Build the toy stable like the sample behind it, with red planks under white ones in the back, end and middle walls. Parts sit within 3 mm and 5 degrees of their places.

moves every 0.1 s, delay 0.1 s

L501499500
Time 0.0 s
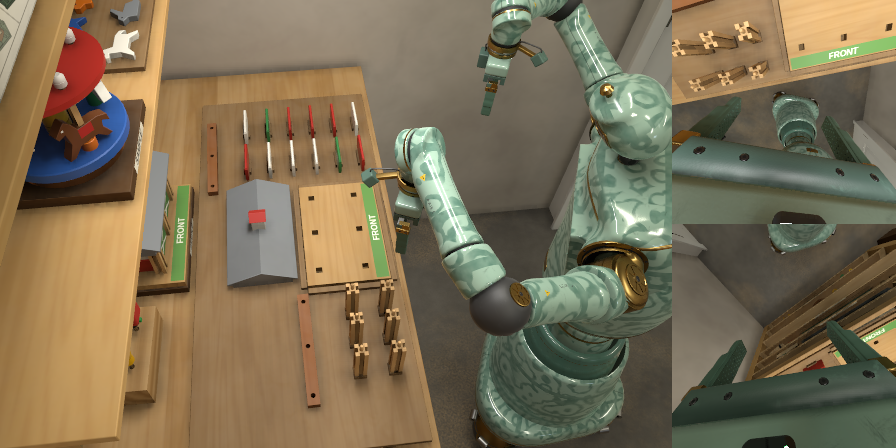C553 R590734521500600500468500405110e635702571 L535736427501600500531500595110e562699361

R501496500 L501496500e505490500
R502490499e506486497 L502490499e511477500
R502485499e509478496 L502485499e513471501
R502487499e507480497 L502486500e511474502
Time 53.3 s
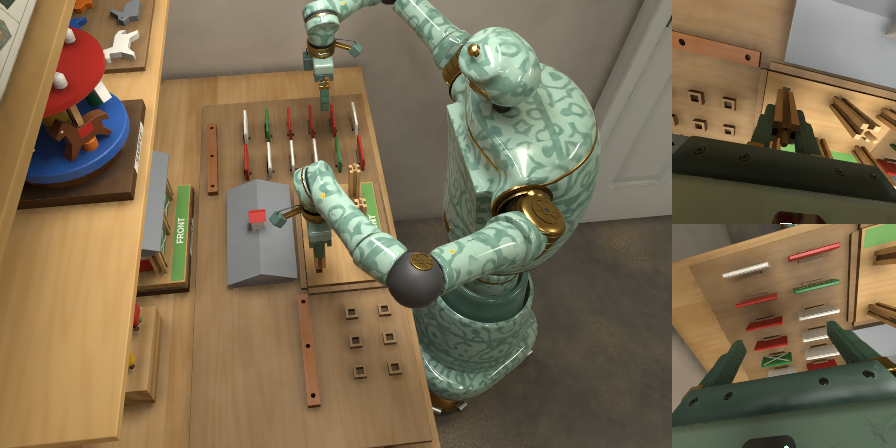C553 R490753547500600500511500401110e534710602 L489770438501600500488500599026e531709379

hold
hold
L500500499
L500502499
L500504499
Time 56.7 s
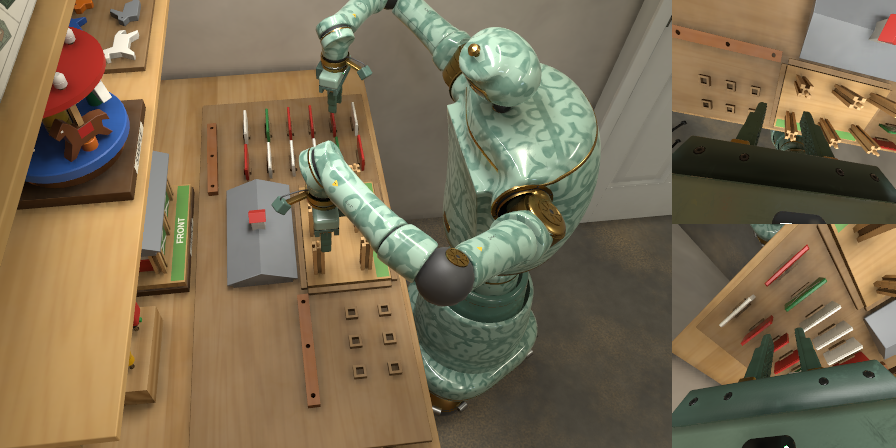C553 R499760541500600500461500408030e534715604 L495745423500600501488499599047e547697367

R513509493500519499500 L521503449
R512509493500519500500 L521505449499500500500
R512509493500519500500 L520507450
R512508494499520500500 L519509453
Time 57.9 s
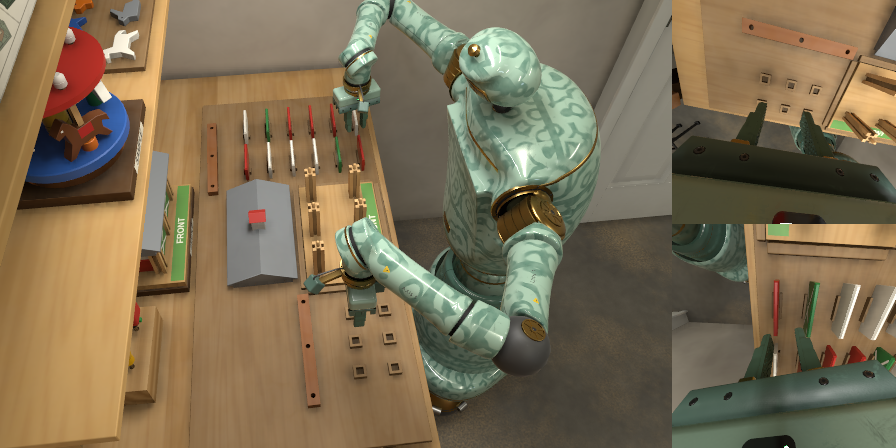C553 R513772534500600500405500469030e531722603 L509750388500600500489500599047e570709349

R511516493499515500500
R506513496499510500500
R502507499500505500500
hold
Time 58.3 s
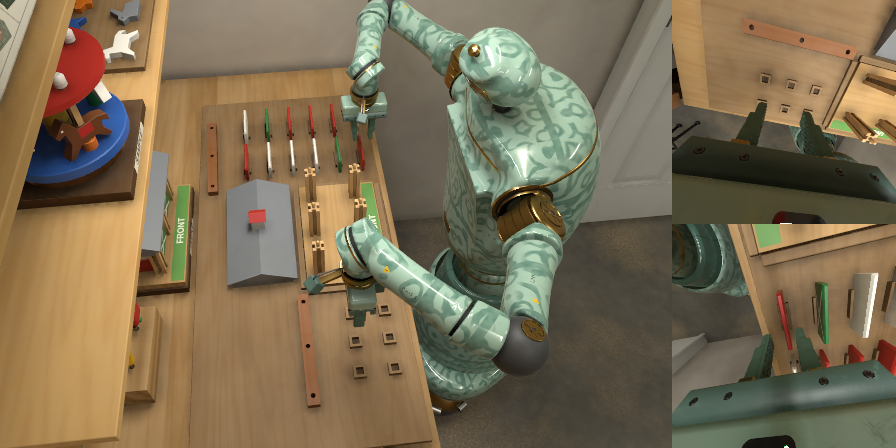C553 R516778531500600500401500488030e530725602 L509750388500600500488500599047e570709349

hold
R498510498e498501499
R496521496500501500500
R497524496
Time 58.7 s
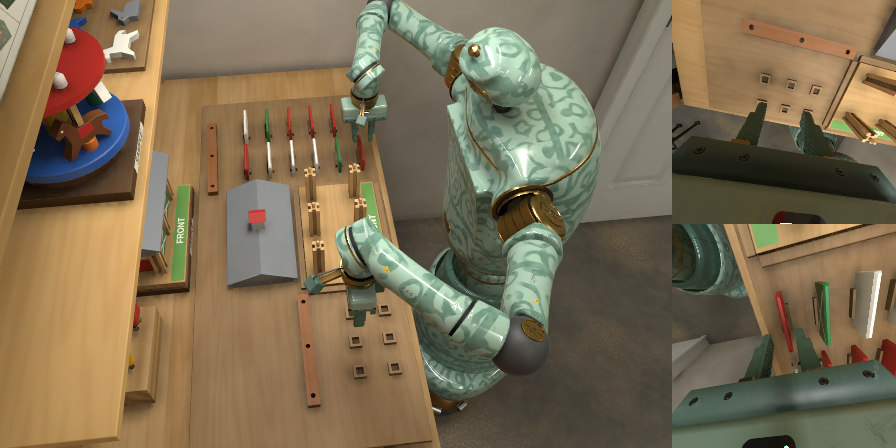C553 R516781531500600500401500488030e529726601 L509750388500600500488500599047e570709349

R499520498
R500511500
hold
hold
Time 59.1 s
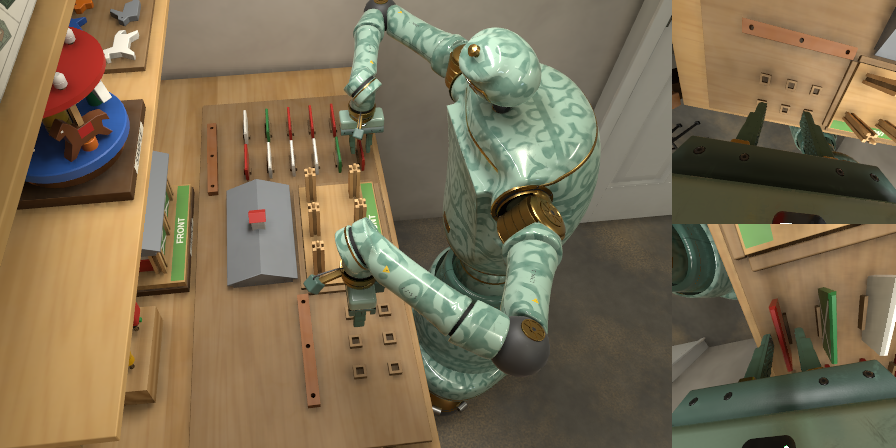C553 R515788530500600500401500489030e528729601 L509750388500600500488500599047e570709349

R501499500500500500470
hold
hold
hold
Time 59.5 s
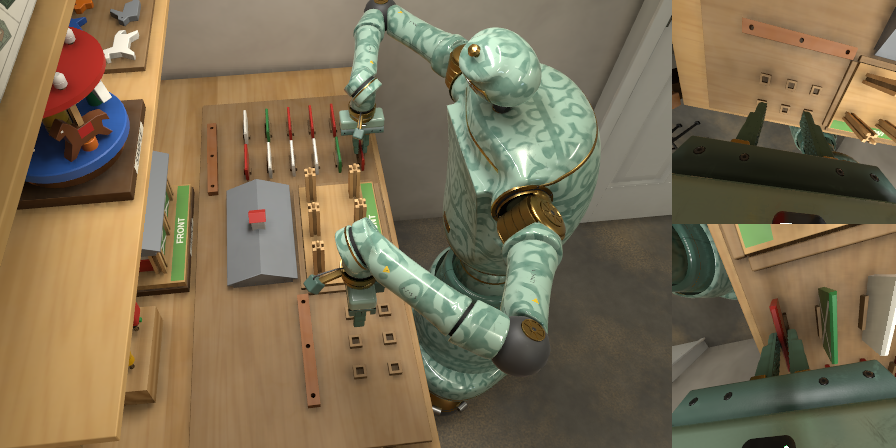C553 R515788530500600500401500489007e528729601 L509750388500600500488500599047e570709349

hold
hold
R500487500500502501500
R500473500500504501500
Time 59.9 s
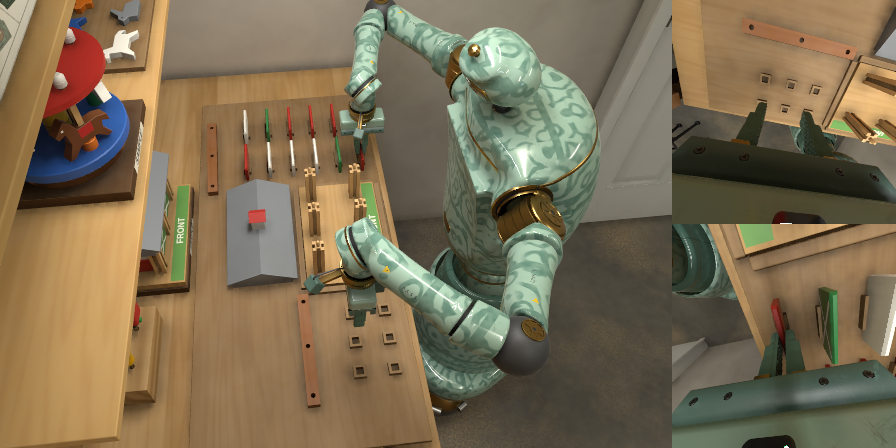C553 R515786530501600500400501490007e528728601 L509750388500600500488500599047e570709349

R500459500500510501500
R501450499500515500500
R500448497500518499500
R500451493500519499500
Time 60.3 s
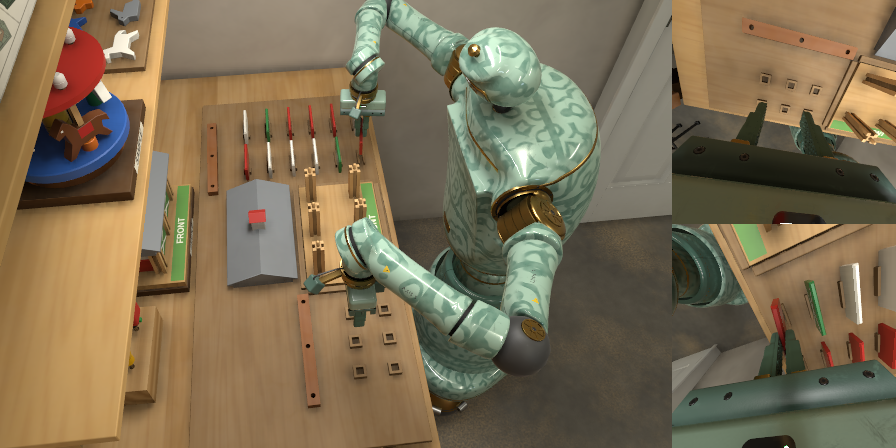C553 R515767530500600500400500510007e528720600 L509750388500600500488500599047e570709349

R499458486500519499500
R498465479500519500500
R497474470500519500500
R496481463500519500500
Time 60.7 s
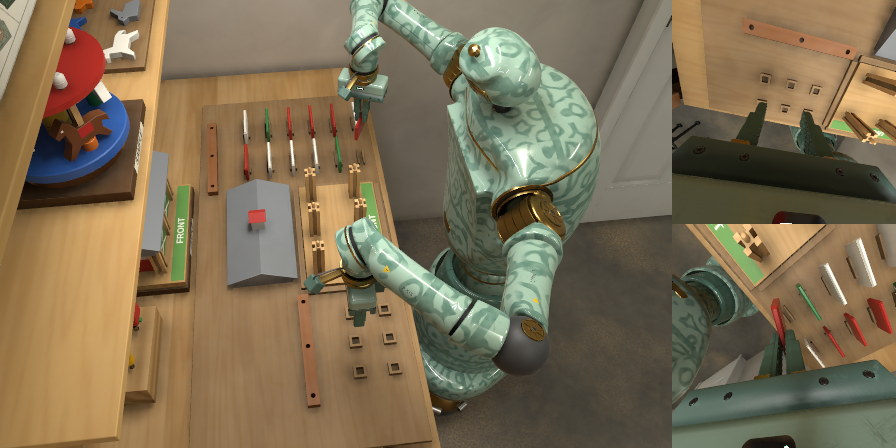C553 R514751521500600500407500537007e521712591 L509750388500600500488500599047e570709349

R494489456500519500500
R493494450499519500500
R494498447499518500500
R494499446499518500500
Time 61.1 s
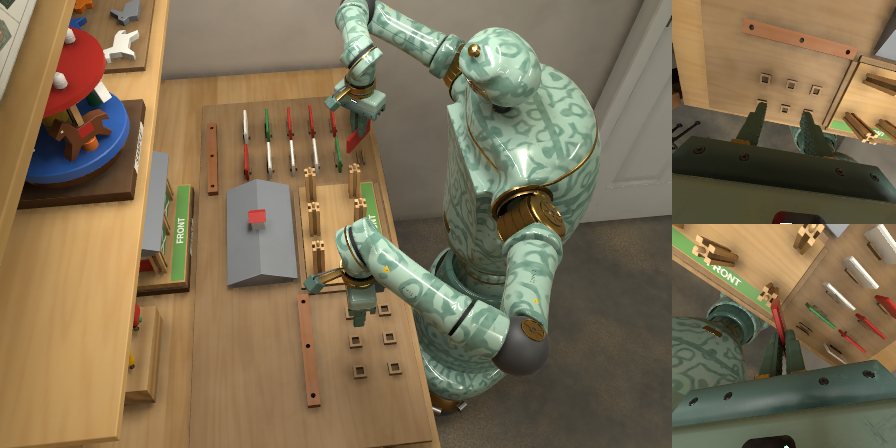C553 R511748501500600501421500561007e509709570 L509750388500600500488500599047e570709349

R493499446499518500500
R493500446499518500500
R493500447499519501500
R493499447500519501500
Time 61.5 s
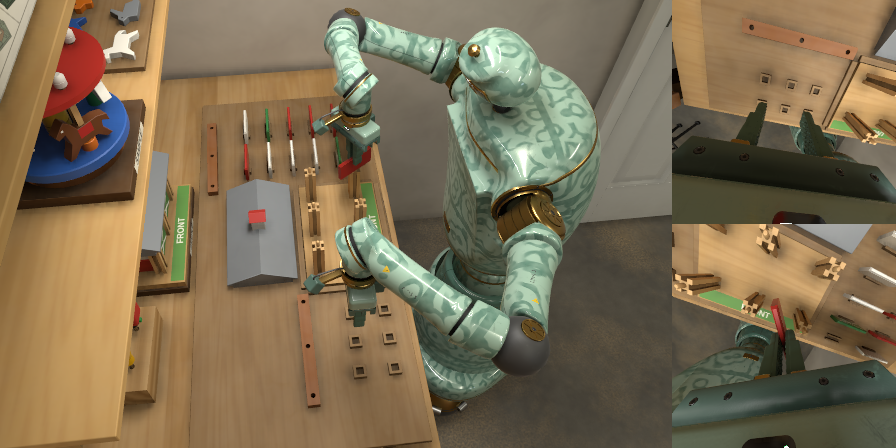C553 R508748478501600500441500580007e504708548 L509750388500600500488500599047e570709349

R493499446500518500500
R493499446499518500500
R493500449499519501500
R493501453499519501500
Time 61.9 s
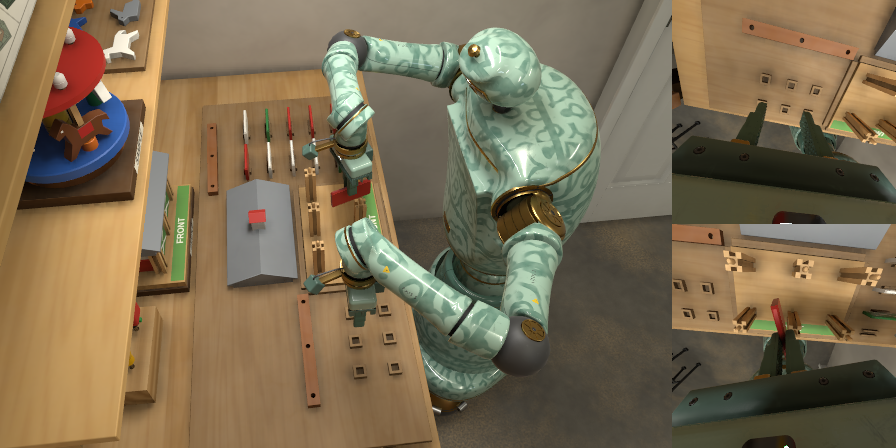C553 R505747455501600501465500594007e506707525 L509750388500600500488500599047e570709349

R494502458499517501500
R494504464499515501500
R495509474499511501500
R497513484499507501500
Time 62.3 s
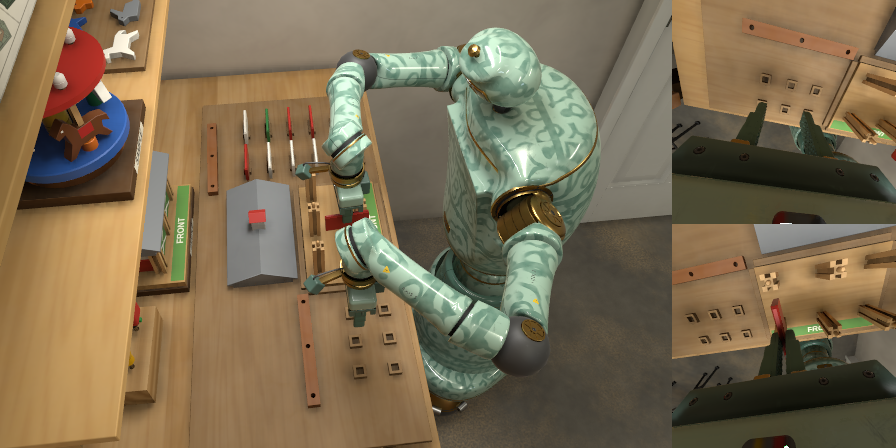C553 R503750440500600500486500599007e511708510 L509750388500600500488500599047e570709349

R498509493
R499503498500501500500
hold
hold
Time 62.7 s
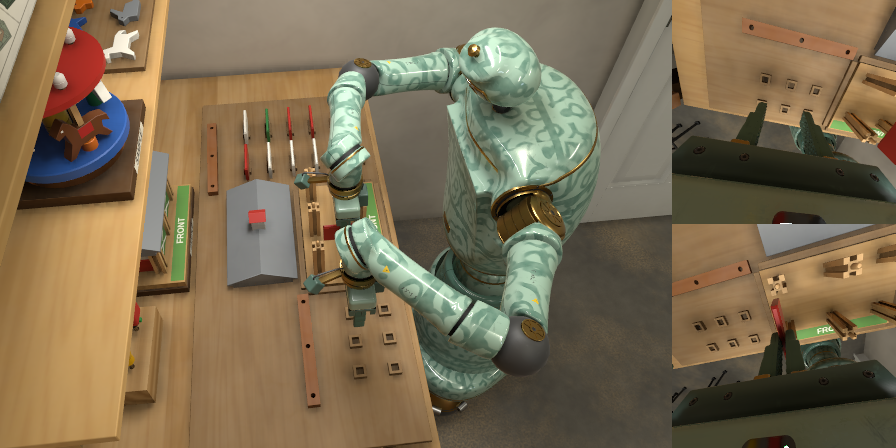C553 R503752438500600500489500599007e511710508 L509750388500600500488500599047e570709349

hold
R499500501
R498501502
R497502503501500501500
R498503502
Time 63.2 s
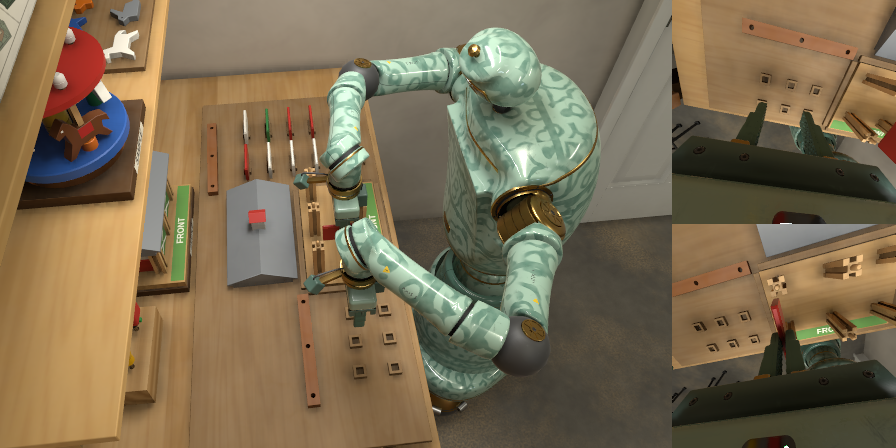C553 R502752438500600500489500599007e511710508 L509750388500600500488500599047e570709349

R499503501
R500504501
R500504501
R501505500
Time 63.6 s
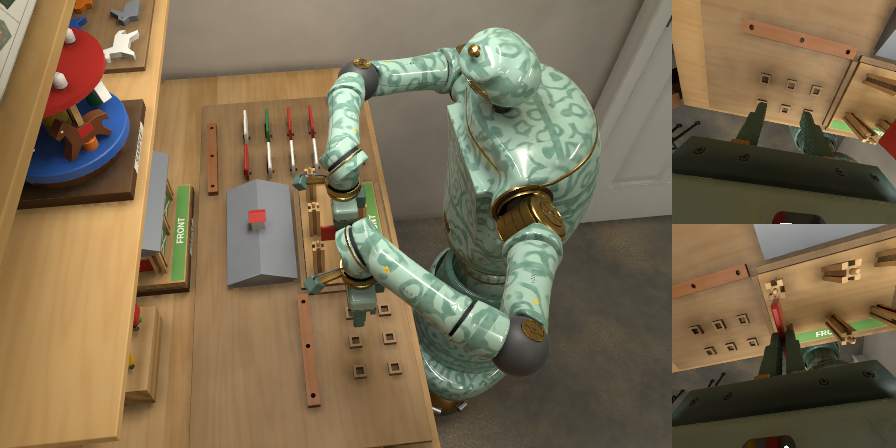C553 R501754439499600501489499599007e510711509 L509750388500600500488500599047e570709349

R501505500
R501504500
R500504501
R501505501
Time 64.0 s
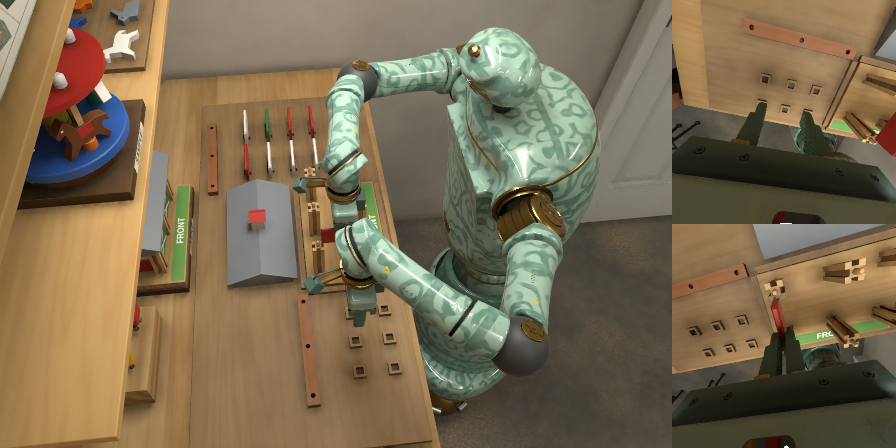C553 R501756439499600501489499599007e510712509 L509750388500600500488500599047e570709349

R501505500
R500504500
R500504500
R500504500
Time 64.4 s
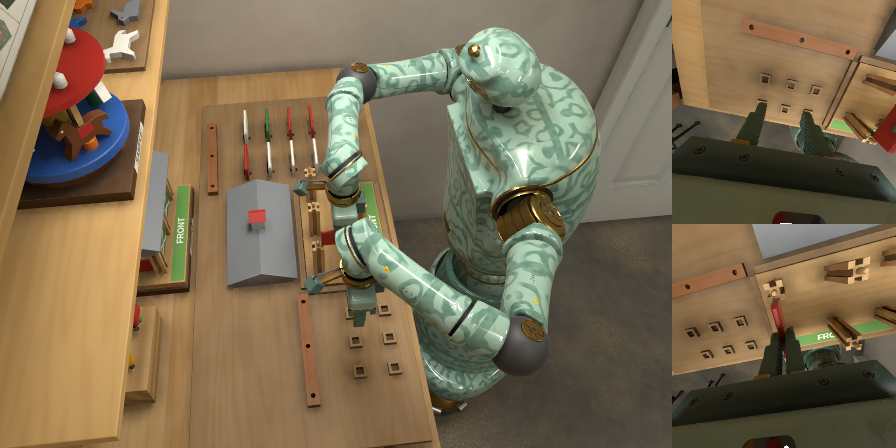C553 R501759439499600501489499599007e510714509 L509750388500600500488500599047e570709349

R501504500
R501504500
hold
R500501501
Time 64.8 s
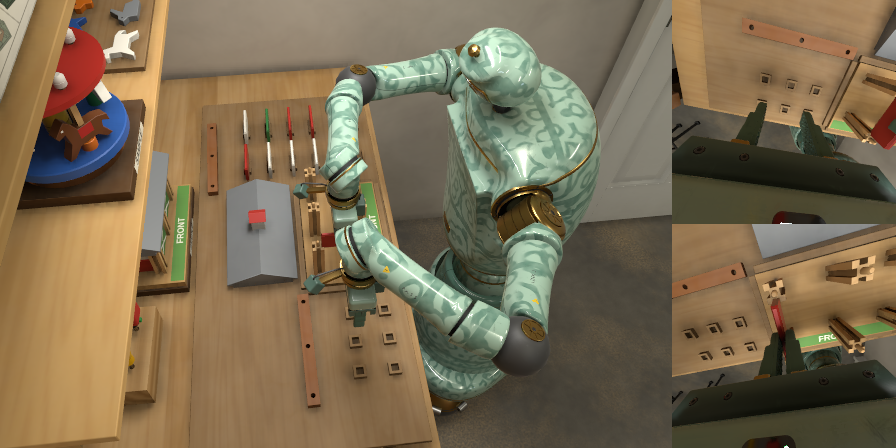C553 R502761438499600501489499599007e509715509 L509750388500600500488500599047e570709349

hold
hold
R501510500e498511500
R501522500
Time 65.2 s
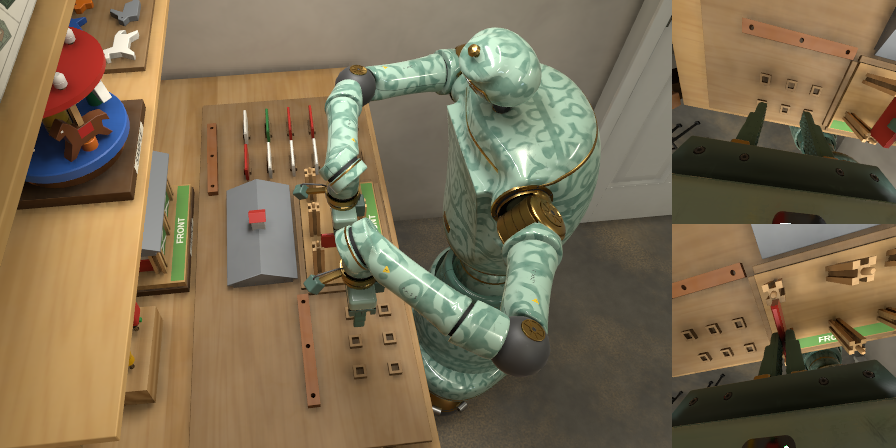C553 R501762439499600501489499599007e509717509 L509750388500600500488500599047e570709349

R500531500
R500533500
R501533500
R500531501
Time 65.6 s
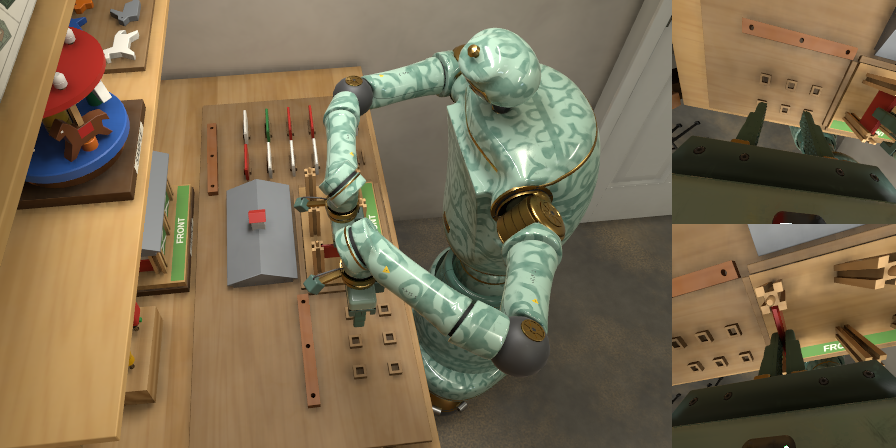C553 R501774438499600501489499599007e508726509 L509750388500600500488500599047e570709349

R500523501
R500514500
R501506500
hold
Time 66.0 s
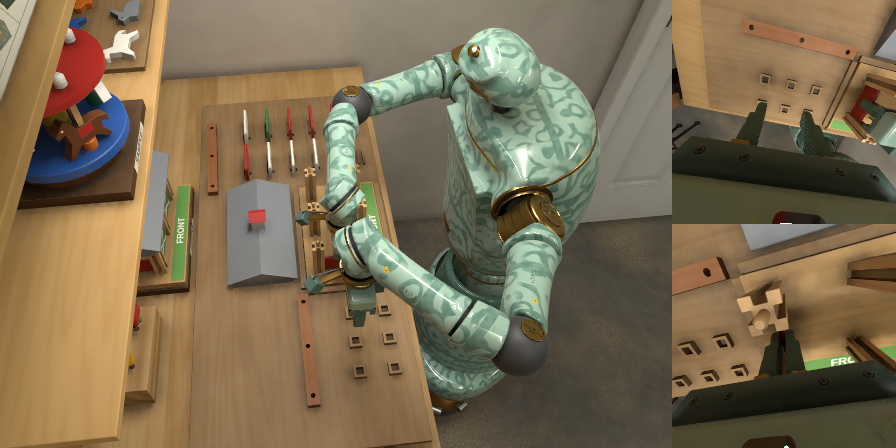C553 R501783439499600501489499599007e508730510 L509750388500600500488500599047e570709349

hold
R500500500500500500523
hold
hold
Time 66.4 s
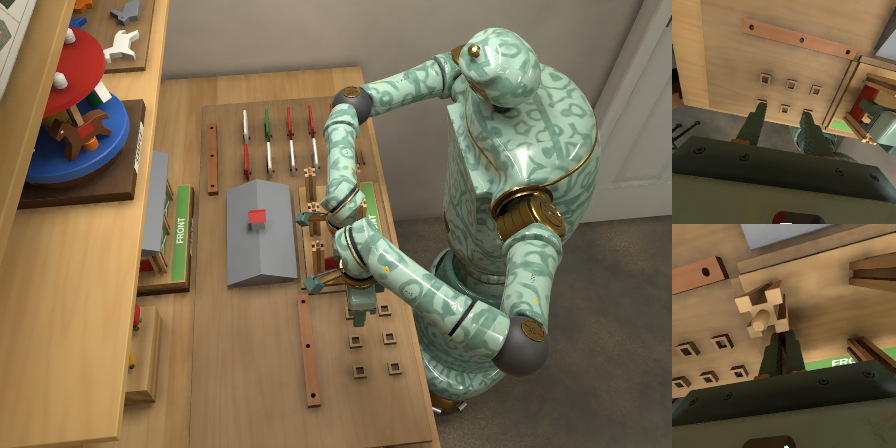C553 R501783439499600501489499599030e508731510 L509750388500600500488500599047e570709349

hold
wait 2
R501486501500499500500
R501472501500497500500
R499459502500491501500
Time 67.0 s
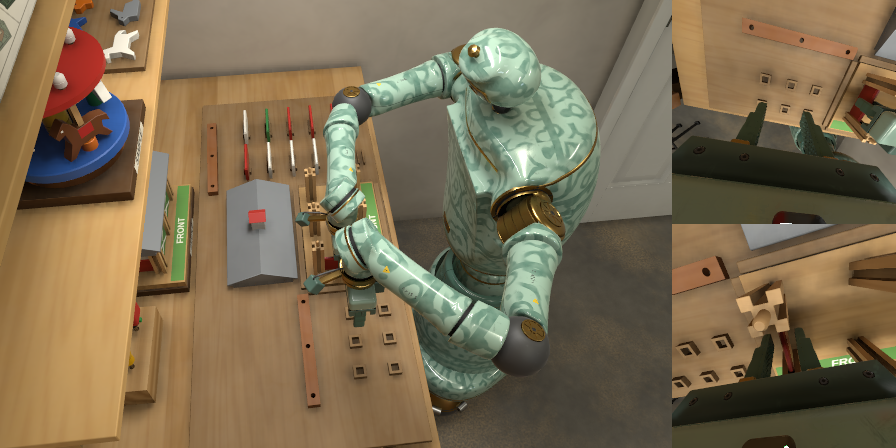C553 R501780439499600501488499599030e508727510 L509751388500600500488500599047e570709349

R498453504500485500500
R493455510500481500500
R488463517500480500500
R482475525500481500500
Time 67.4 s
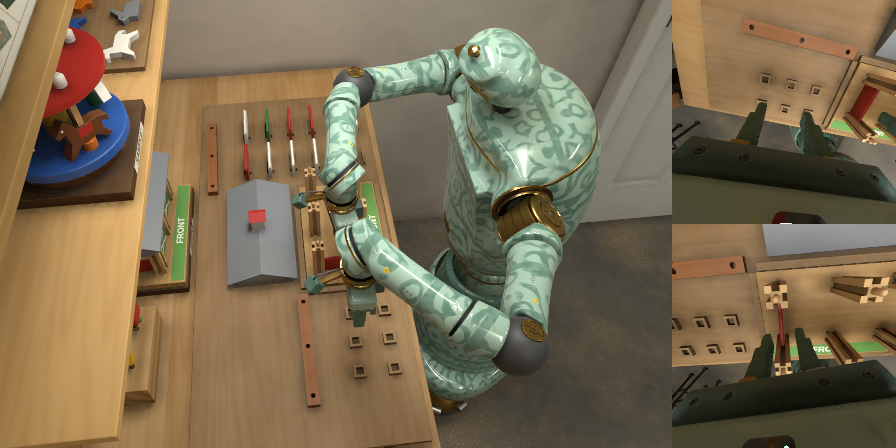C553 R499762441499600501466499594030e508713513 L509750388500600500488500599047e570709349

R477485532500481500500e493490528
R472495538500481500500e491498533
R468502542500481500500
R467506544501482500500
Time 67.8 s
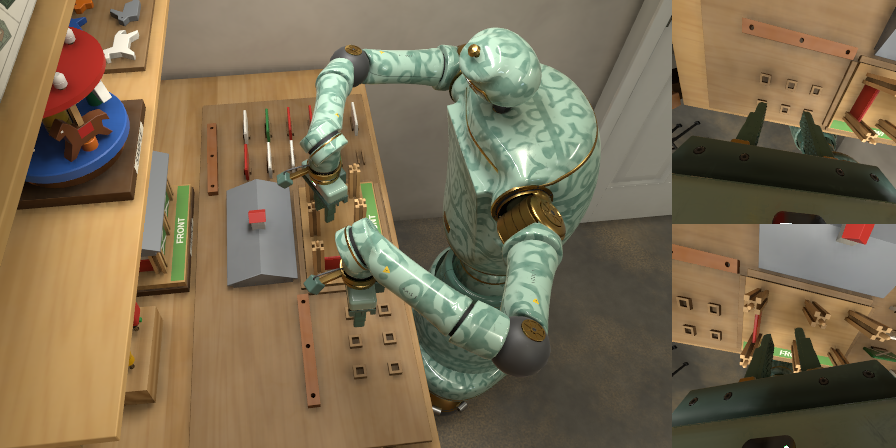C553 R489756456499600500441499581030e504711527 L509750388500600500488500599047e570709349

R467507544501482500500
R467507544500482500500
R467507544500482500500
R467507544500482500500
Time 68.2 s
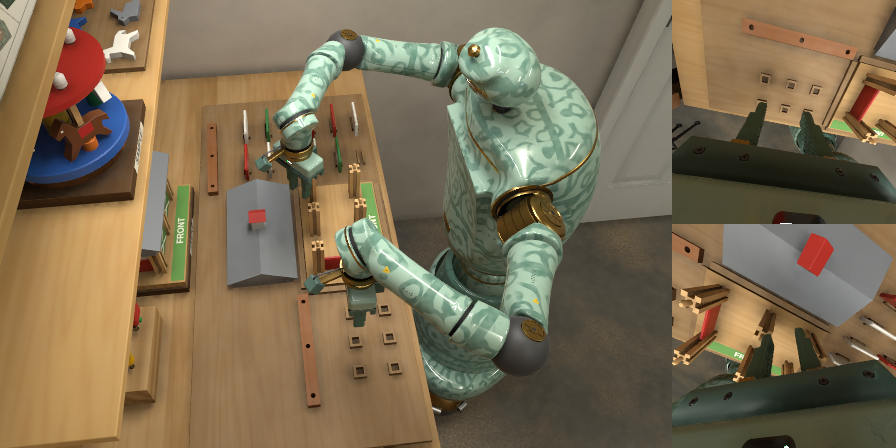C553 R474760474499600500422500562030e503711542 L509750388500600500488500599047e570709349

R467507544500482500500
R467507544500482500500
R467507545501482501500
R467507545501482501500
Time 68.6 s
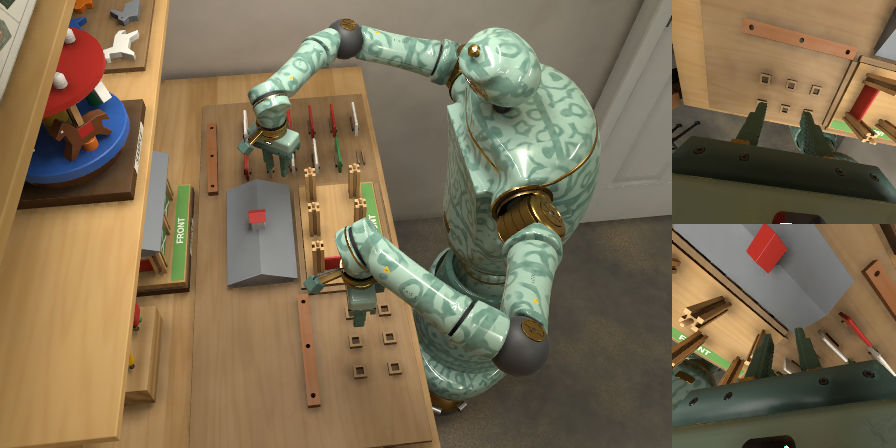C553 R460763493500600500408500539030e504712551 L509750388500600500488500599047e570709349

R468507543500482500500
R470509541500481500500
R471512539500481501500
R475518533500482501500
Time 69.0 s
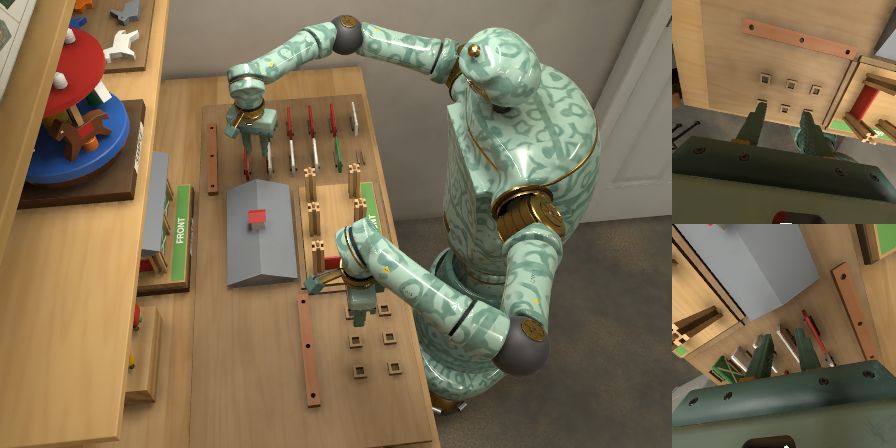C553 R446767511500600500401500513030e504714555 L509750388500600500488500599047e570709349

R480523527501483501500
R488524517501487501500
R495522508500491500500
R498513502
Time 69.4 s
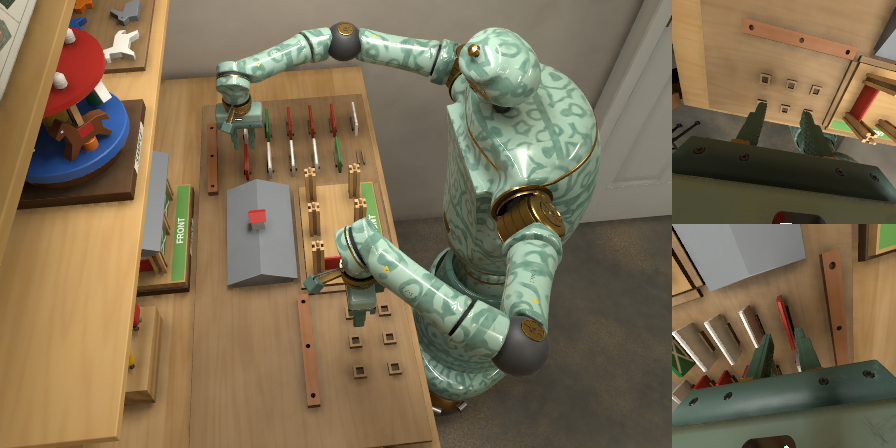C553 R439776521500600500400500492030e503720554 L509750388500600500488500599047e570709349

hold
hold
R501499500
R501501500
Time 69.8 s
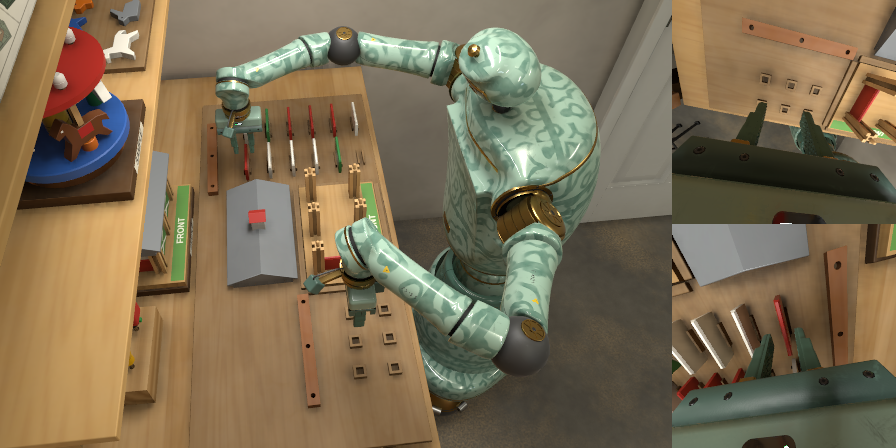C553 R438779521500600500401500489030e503721554 L509750388500600500488500599047e570709349

R501510500
R501519500
R500521500
R500517500
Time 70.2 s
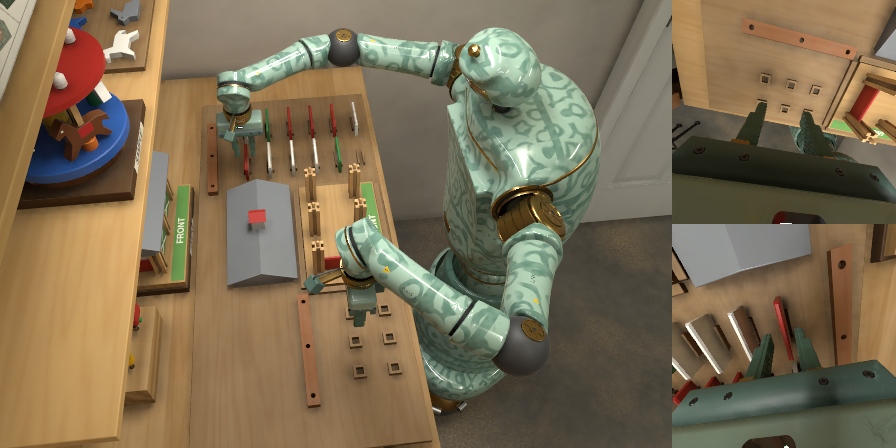C553 R438784521500600500401500489030e502724554 L509750388500600500488500599047e570709349

R501510500
hold
hold
R500499500501499500470
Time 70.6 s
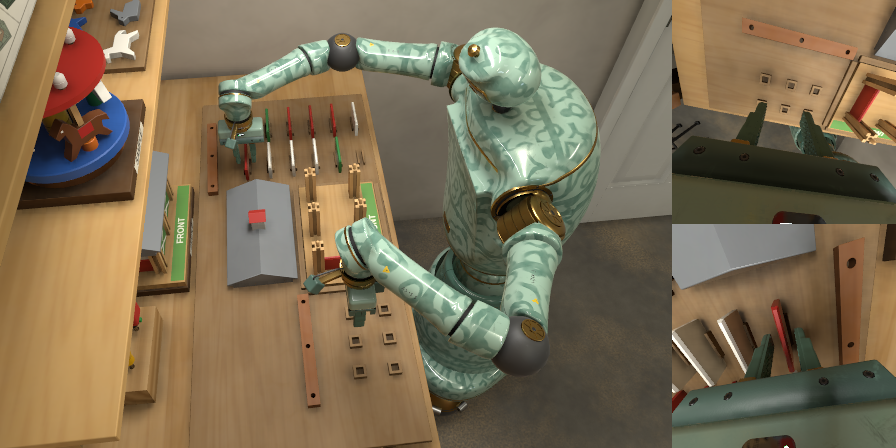C553 R438788521500600500401500489030e502726554 L509750388500600500488500599047e570709349

hold
R501499500500500501500
hold
hold
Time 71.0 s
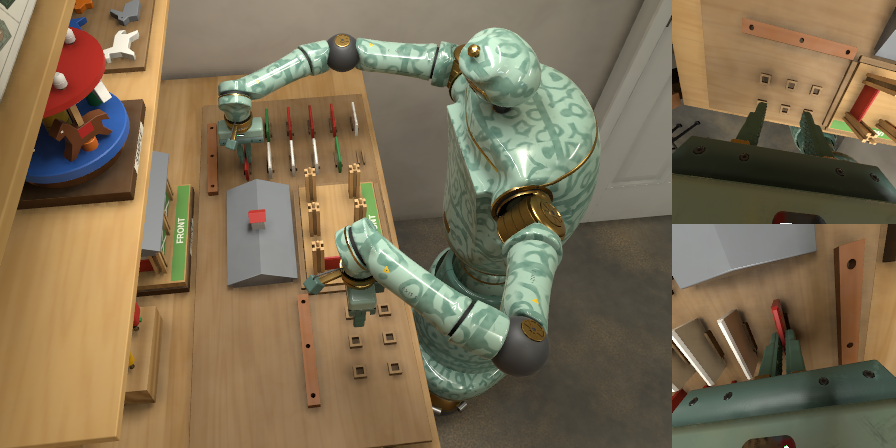C553 R439788521499600500401499489007e502725555 L509750388500600500488500599047e570709349

hold
hold
R501487500
R502473498
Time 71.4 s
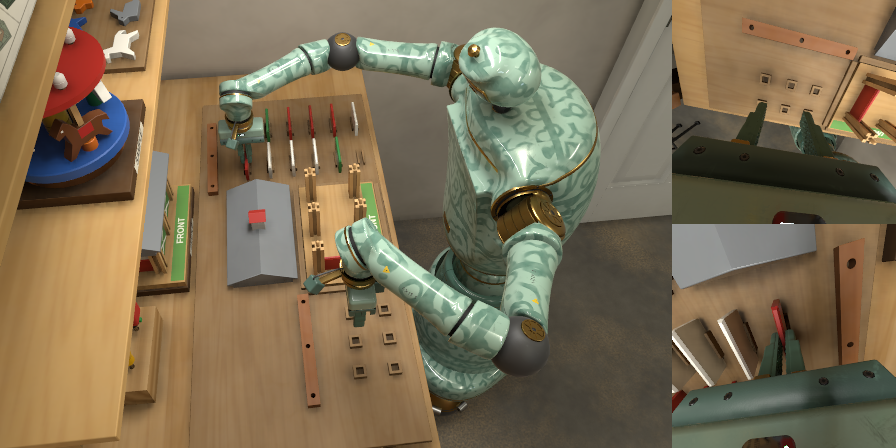C553 R438786521499600500401499489007e502725555 L509751388500600500488500599047e570709349

R508462489
R515459479
R521463470
R526471463500500499500
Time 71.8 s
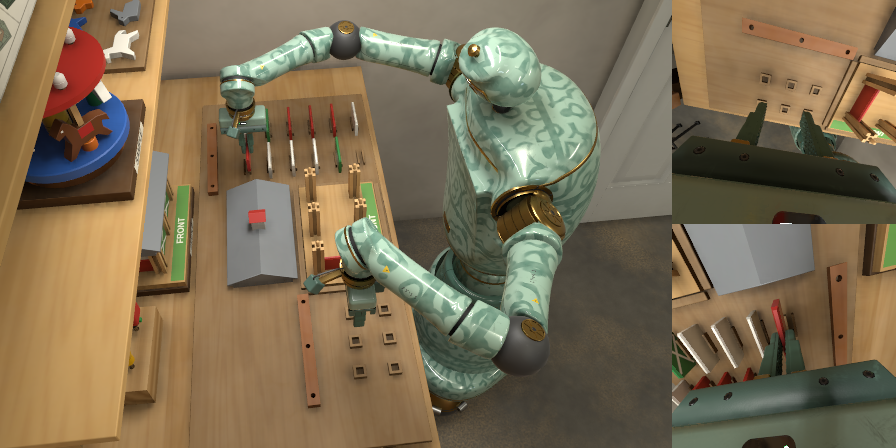C553 R444770513499600500401499489007e504715555 L509750388500600500488500599047e570709349

R529478459e500490490
R530482457
R530484457
R531484457
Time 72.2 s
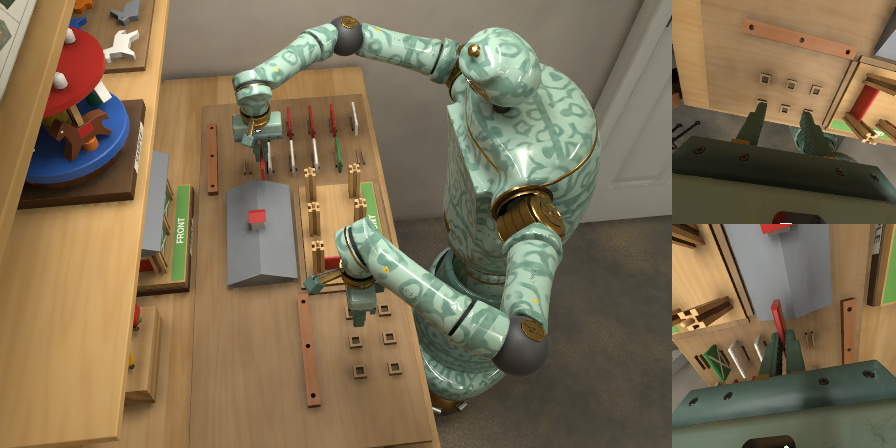C553 R456762495499600500401499489007e504711549 L509750388500600500488500599047e570709349

R531484457
R530484457
R530485457
R530484457
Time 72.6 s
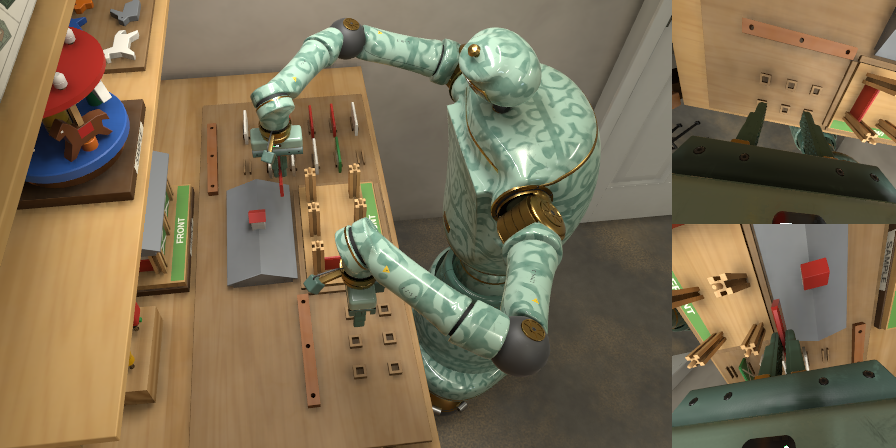C553 R469756477500600500401500489007e504706539 L509750388500600500488500599047e570709349

R530484457
R531486457
R530489457
R528495460
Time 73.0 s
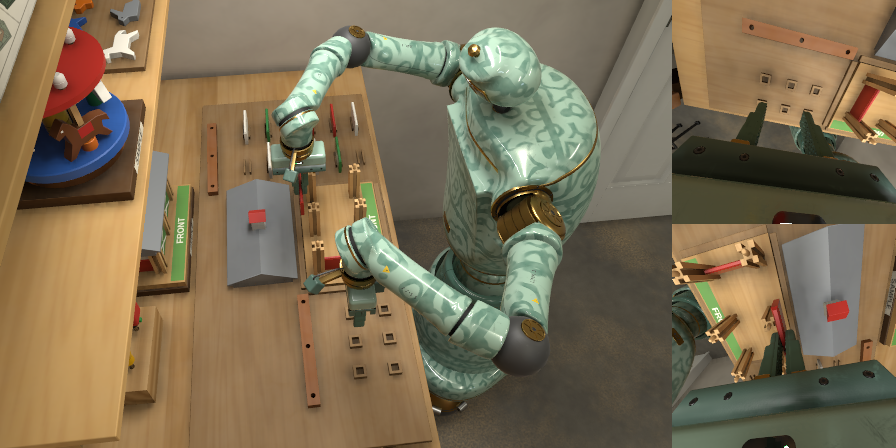C553 R482750459499600501401500489007e507703525 L509750388500600500488500599047e570709349

R520505472
R511512485
R504510495
hold
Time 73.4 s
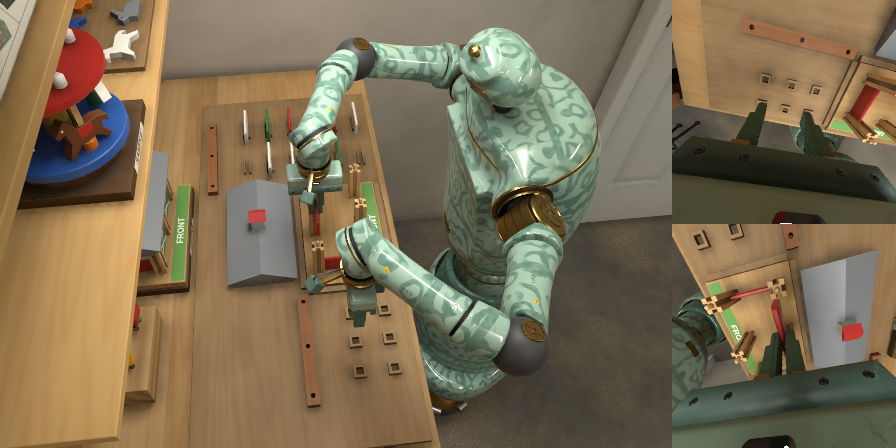C553 R487753450500600500401500489007e508705519 L509751388500600500488500599047e570709349

R500500500
hold
R500500501
R499502501
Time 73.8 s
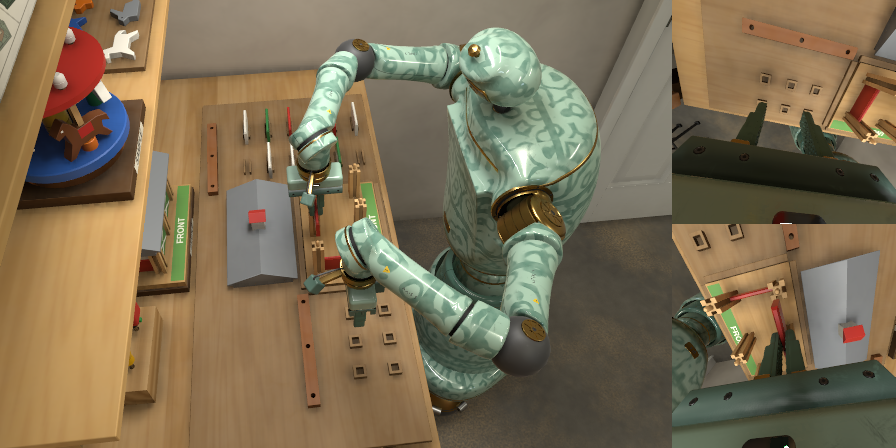C553 R487753450499600500401499489007e508705519 L509750388500600500488500599047e570709349

R499504501
R499504500
R500504500
R501504500
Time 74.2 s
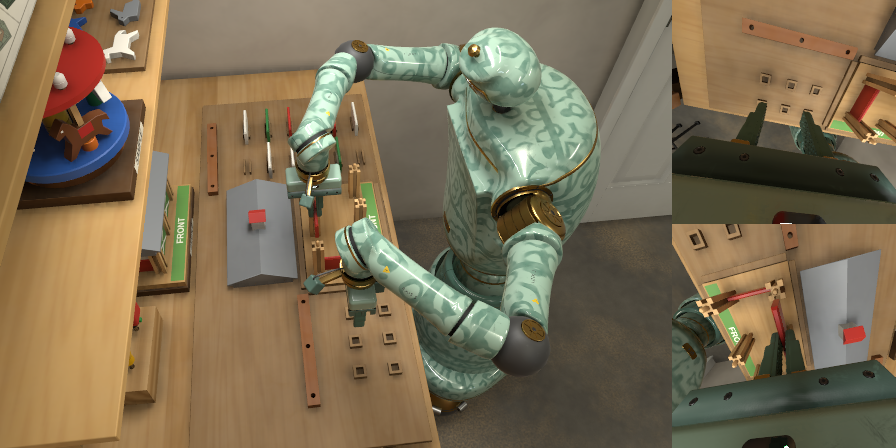C553 R487755450499600500401500489007e508706519 L509750388500600500488500599047e570709349

R501505501
R500504501
R500504500
R501504500
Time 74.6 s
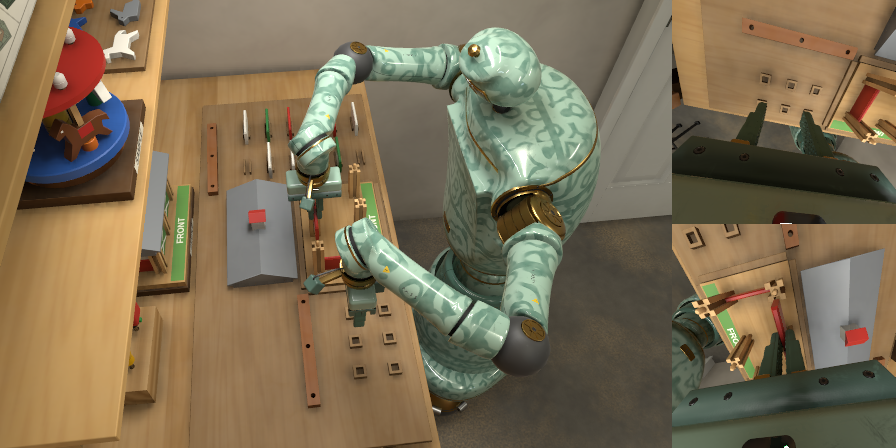C553 R487757450500600500401500489007e508707519 L509750388500600500488500599047e570709349

R501505500
R500504500
R500504500
R501504501
